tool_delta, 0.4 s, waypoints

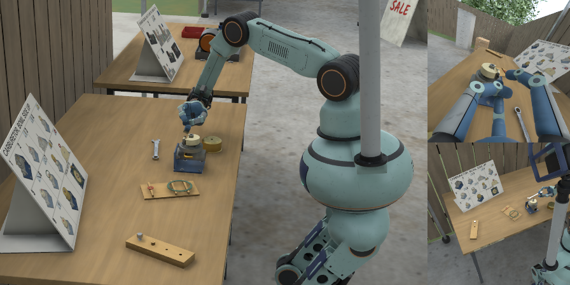R -51 737 1917, -10 0 -100, -98 18 9, 15, tips 0 16 122, 20 11 146, -7 4 147. Base. Camera 852, 1 38 92, 100 -4 0

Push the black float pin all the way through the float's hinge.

R489507531500500500499t500499502i500500500m500500500 B500500500
